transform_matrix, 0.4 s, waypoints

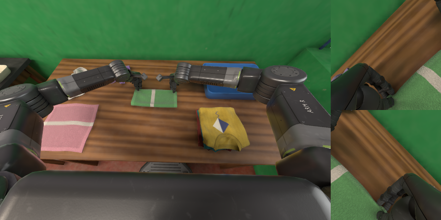R 547 -34 17, -7 -1 -100, 98 17 -7, 6, tips 14 28 125, 25 49 125, 6 47 126, -10 40 66, -22 39 60. L 553 177 18, -7 1 -100, -98 17 7, 1, tips 15 -35 125, 24 -51 126, 7 -50 126, -10 -40 66, -22 -39 60. Base. Camera 81 2 565, 50 1 -87, 2 -100 0
right matrix: -0.174 0.982 -0.071 0.547 0.985 0.173 -0.010 -0.034 0.003 -0.072 -0.997 0.017; gripper: 0.006; thumb: 0.014 0.028 0.125; index: 0.025 0.049 0.125; middle: 0.006 0.047 0.126; ring: -0.010 0.040 0.066; little: -0.022 0.039 0.060
left matrix: -0.170 -0.983 -0.065 0.553 -0.985 0.170 0.013 0.177 -0.001 0.067 -0.998 0.018; gripper: 0.001; thumb: 0.015 -0.035 0.125; index: 0.024 -0.051 0.126; middle: 0.007 -0.050 0.126; ring: -0.010 -0.040 0.066; little: -0.022 -0.039 0.060
base: 0.000 0.000 0.000

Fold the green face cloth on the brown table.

right matrix: -0.174 0.982 -0.069 0.547 0.985 0.173 -0.012 -0.035 0.001 -0.070 -0.998 0.013; gripper: 0.000; thumb: 0.020 0.067 0.108; index: 0.019 0.033 0.117; middle: 0.004 0.031 0.115; ring: -0.010 0.040 0.061; little: -0.020 0.039 0.055
left matrix: -0.170 -0.983 -0.066 0.552 -0.985 0.170 0.013 0.177 -0.002 0.068 -0.998 0.016; gripper: 0.000; thumb: 0.020 -0.075 0.105; index: 0.019 -0.033 0.117; middle: 0.004 -0.032 0.114; ring: -0.010 -0.040 0.061; little: -0.020 -0.040 0.056
